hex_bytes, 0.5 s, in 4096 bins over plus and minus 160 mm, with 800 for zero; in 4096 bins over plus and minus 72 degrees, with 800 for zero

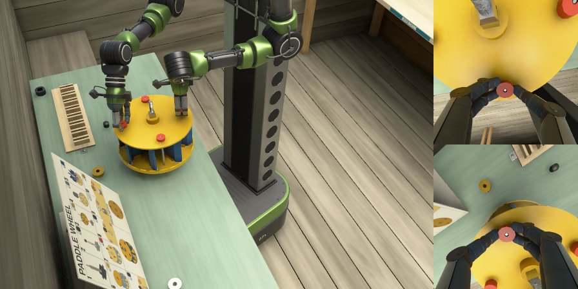R -311 1042 1123, 0 100 1, 9 -1 100, 18, tips 0 -18 144, 12 17 145, -12 17 146. L -123 1043 1194, -1 100 0, -8 0 100, 19, tips 0 20 145, 12 -16 146, -12 -17 146. Base. Camera 1230, 0 71 70, 100 1 0

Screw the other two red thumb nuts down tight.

8058017FF8007F9816FA08007D681E80081B8138008188137F58077FD80480681BF688008008008008127ED800800800800800800
